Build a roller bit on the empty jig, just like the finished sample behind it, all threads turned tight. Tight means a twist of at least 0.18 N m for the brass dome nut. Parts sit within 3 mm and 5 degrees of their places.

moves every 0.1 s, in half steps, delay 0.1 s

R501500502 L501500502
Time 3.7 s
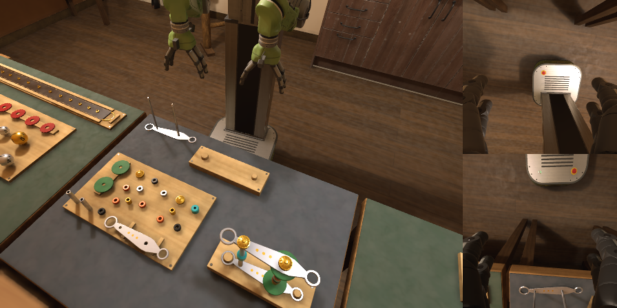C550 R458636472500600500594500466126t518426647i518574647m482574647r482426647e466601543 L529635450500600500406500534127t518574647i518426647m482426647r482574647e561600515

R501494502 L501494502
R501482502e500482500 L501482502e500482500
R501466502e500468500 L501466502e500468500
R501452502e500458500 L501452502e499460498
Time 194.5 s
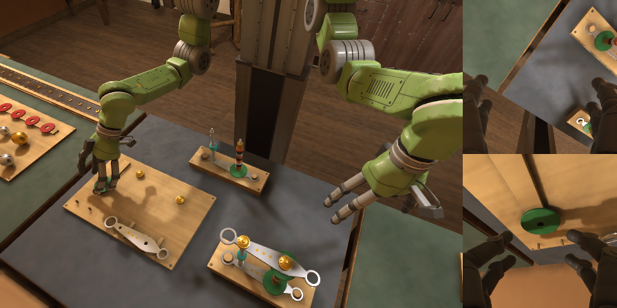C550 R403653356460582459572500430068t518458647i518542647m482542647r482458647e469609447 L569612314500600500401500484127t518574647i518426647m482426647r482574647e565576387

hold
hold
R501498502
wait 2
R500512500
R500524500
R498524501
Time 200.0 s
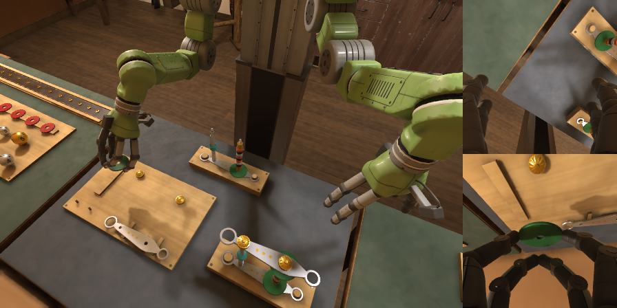C550 R424632358462582456576500435051t518468647i518535646m482504646r482492646e473609453 L569612314500600500401500484127t518574647i518426647m482426647r482574647e565576387

R583430510502492499500t500511498i500485497m500486493r500514494
R588436511502490499500
R595444513500490500500
R598454514500492500500
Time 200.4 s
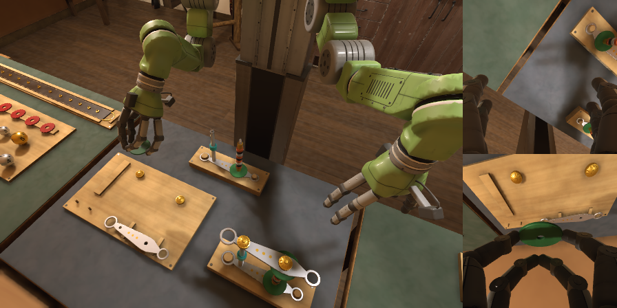C550 R442618360465582454580501440050t518469647i518535646m482503646r482492646e475607454 L569612314500600500401500484127t518574647i518426647m482426647r482574647e565576387

R604464514500492497500
R606478515500490497500
R608490514500490500500e503500498
R609498515500492500500e505502494
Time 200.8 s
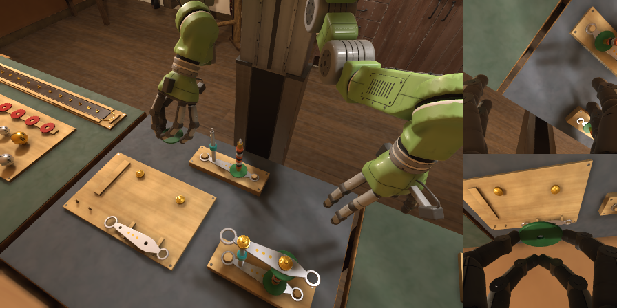C550 R464612363468582452584500445050t518469647i518535646m482503646r482492646e476606455 L569612314500600500401500484127t518574647i518426647m482426647r482574647e565576387

R609500515500492497500
R611502514500490497500
R608504514502490499500
R598502514500492500500
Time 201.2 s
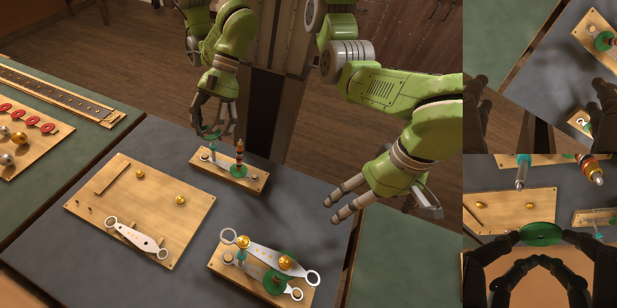C550 R488612366471582450587500451050t518469647i518535646m482503646r482492646e477606453 L569612314500600500401500484127t518574647i518426647m482426647r482574647e565576387

R584502512500494500500
R560502510500496497500t500508498i500487498m500489495r500511495
R536500508500496497500i500489498m500490495r500510495
R516500505t500506498i500490498m500491496r500509496
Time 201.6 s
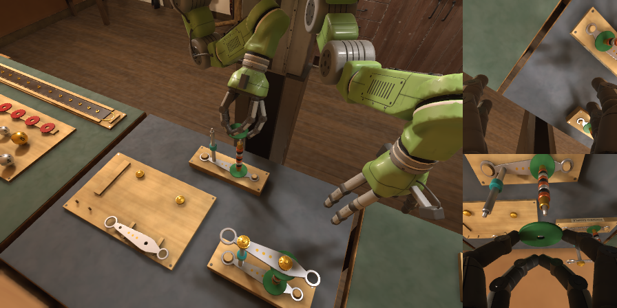C550 R504612368473582449589500454050t518468647i518535646m482504646r482492646e482605450 L569612314500600500401500484127t518574647i518426647m482426647r482574647e565577387

Rt500505499i500493499m500494497r500506497
hold
hold
Rr500506498
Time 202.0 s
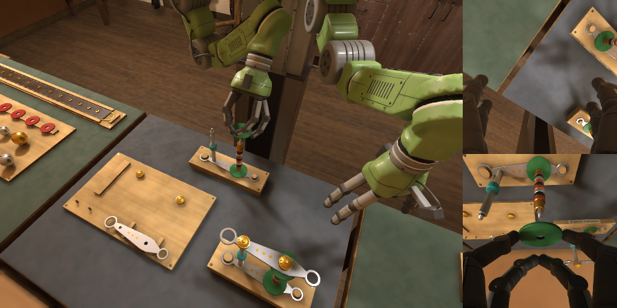C550 R505613368474582449589500455051t518468647i518535646m482504646r482492646e482605449 L569612314500600500401500484127t518574647i518426647m482426647r482574647e565577386

hold
R498498504
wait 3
R500510503
R500522503
R498530501
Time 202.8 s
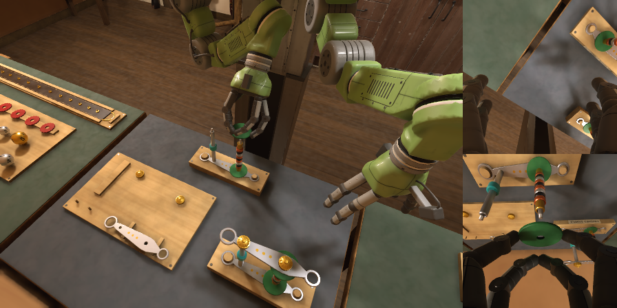C550 R505614368474582449589500455051t518468647i518535646m482504646r482492647e481606450 L569612314500600500401500484127t518574647i518426647m482426647r482574647e565577387

R498534501
R500530503
R498524504
R498518504
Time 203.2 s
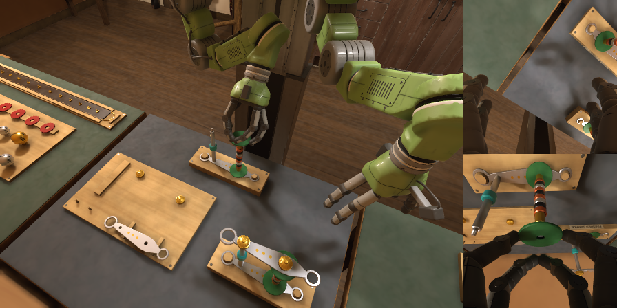C550 R505620368474582449589500455051t518468647i518535646m482504646r482492647e480607452 L569612314500600500401500484127t518574647i518426647m482426647r482574647e565577387

R500514503t500504499i500495499m500495498r500505498
R500508503t500501500i500498500m500498500r500502500
Rt500499500i500501500m500501500r500499500
Rt500498500i500501500m500501500r500499500
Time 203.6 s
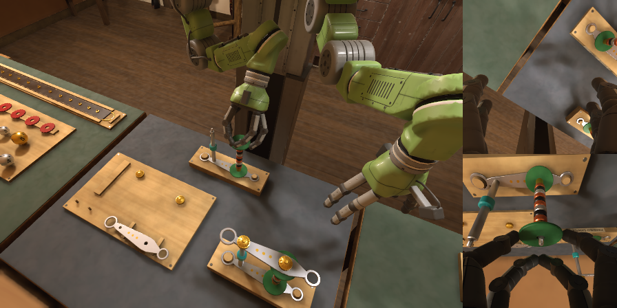C550 R505624368474582449589500455052t518468647i518535646m482504647r482491647e479608453 L569612314500600500401500484127t518574647i518426647m482426647r482574647e565577387

Rt500498500i500502500m500502500r500498500
Rt500498500i500502500m500503500r500497500
Rt500495500i500505500m500507500r500493500
Rt500490500i500511500m500518500r500482500
Rt500486500i500515500m500527500r500473500
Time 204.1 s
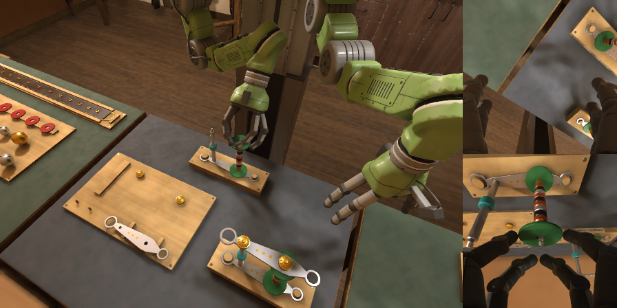C550 R505624368474582449589500455061t518463647i518539646m482509647r482486647e479608453 L569612314500600500401500484127t518574647i518426647m482426647r482574647e565577387

Rt500490500i500510500m500529500r500475500
Rt500497500i500504500m500521500
Rt500502500i500499500m500512499r500492499
Rt500504500i500497500
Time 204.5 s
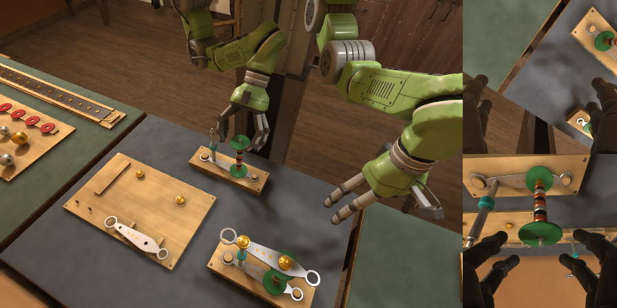C550 R505624368474582449589500455083t518452647i518550647m482537647r482461647e479608453 L569612314500600500401500484127t518574647i518426647m482426647r482574647e565577387

Rt500504500i500495500
Rt500504500i500495500
Ri500495500
Ri500496500
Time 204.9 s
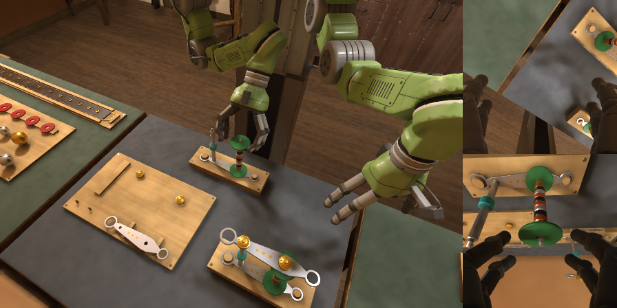C550 R505624368474582449589500455073t518457647i518546647m482542646r482458646e479608453 L569612314500600500401500484127t518574647i518426647m482426647r482574647e565577387

Ri500497500
hold
hold
R496484501502492499500t500505500i500495500m500494500r500506500
R486466495506484498500t500511500i500489500m500489500r500511500
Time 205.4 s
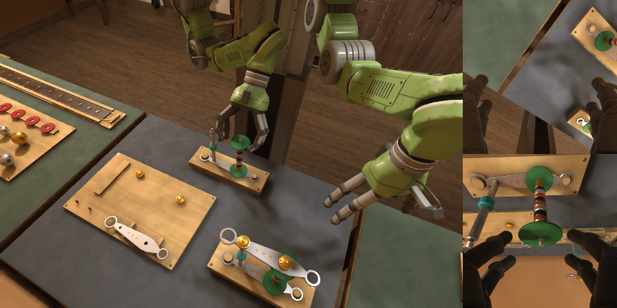C550 R505624368474582449589500455069t518458647i518543647m482542646r482458646e479608453 L569612314500600500401500484127t518574647i518426647m482426647r482574647e565577387

R462458483512472496500t500512500i500488500m500488500r500512500
R439458469516460495500t500511500i500488500m500489500r500510500
R421466455516454495500t500504499i500494499m500494499r500506499
R410478447516454498500t500502500i500498500m500499500r500501500
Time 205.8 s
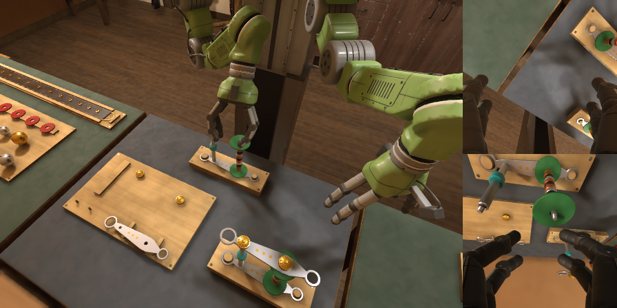C550 R496615362489588453598500478043t518471647i518530647m482529646r482471646e479605448 L569612314500600500401500484127t518574647i518426647m482426647r482574647e565577386

R406488445516456501500t500502500i500498500m500499500r500501500
R406498445516458501500t500506499i500493499m500494499r500506499
R409510446517458502500t500501500i500498500m500498500r500502500
R410520447516456505500
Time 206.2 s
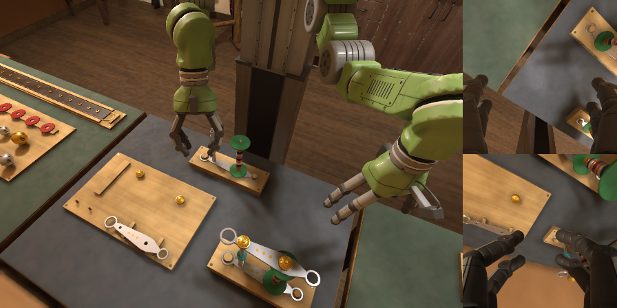C550 R477614350505593464599499511034t518475646i518525646m482526646r482474646e474600433 L569612314500600500401500484127t518574647i518426647m482426647r482574647e565577387

R414532449518456507500m500502501r500498501
R417542450520456510500
R422550453520456513500i500501500
R428558454517456512500
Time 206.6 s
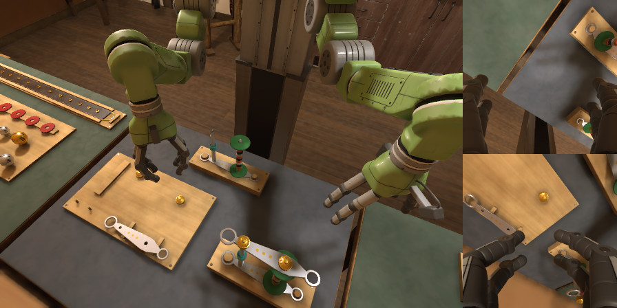C550 R458622339510598481590499543037t518473647i518526646m482527647r482473647e466592417 L569612314500600500401500484127t518574647i518426647m482426647r482574647e565577387

R432566456512456509500
R434570459506458508500
R438574464506458511500
R442576466505458514500
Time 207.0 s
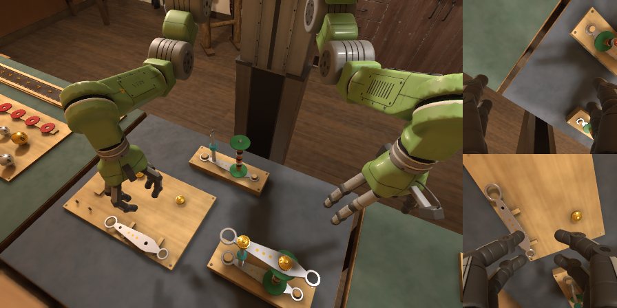C550 R445635330509599492574498567038t518473647i518527646m482527647r482473647e461588408 L569612314500600500401500484127t518574647i518426647m482426647r482574647e565577387

R450572467505464514500
R460562473504470512500
R473542480503478510500
R486524491500486507500
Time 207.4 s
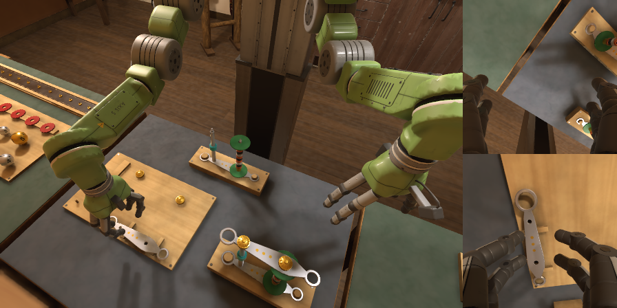C550 R433650323503600499553499585038t518473647i518527646m482527647r482473647e455580397 L569612314500600500401500484127t518574647i518426647m482426647r482574647e565577387

R496510498
R500504503498498504500
hold
hold
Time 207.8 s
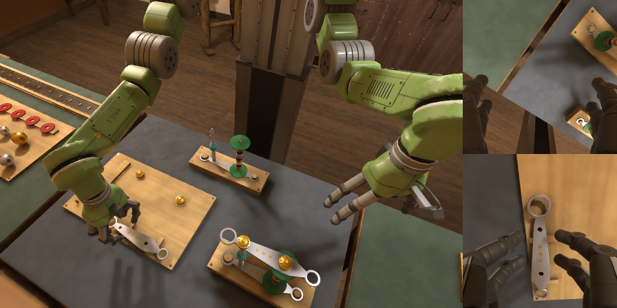C550 R431653322500600500548500588038t518473647i518527646m482527647r482473647e455578394 L569612314500600500401500484127t518574647i518426647m482426647r482574647e565576387

R501508502
R501518502
R501526502
R501530502
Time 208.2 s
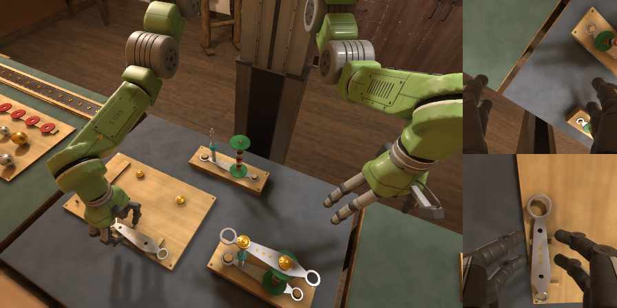C550 R431656322500600500548500588038t518473647i518527646m482527647r482473647e455577394 L569612314500600500401500484127t518574647i518426647m482426647r482574647e565576387

R502524503
R502514503
R500506503
hold
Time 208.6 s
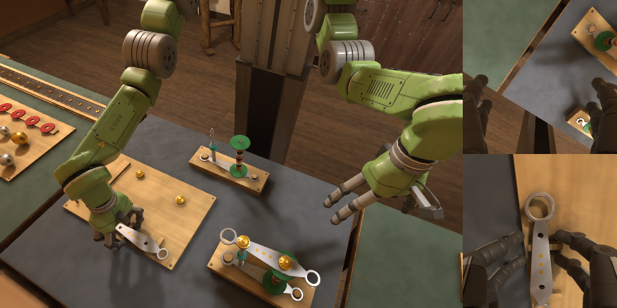C550 R431661321500600500548500588038t518473647i518527646m482527647r482473647e454575392 L569612314500600500401500484127t518574647i518426647m482426647r482574647e565576387

hold
Rt500503500i500498500m500497500r500503500
Rt500505500i500495500m500495500r500505500
Rt500505500r500505500
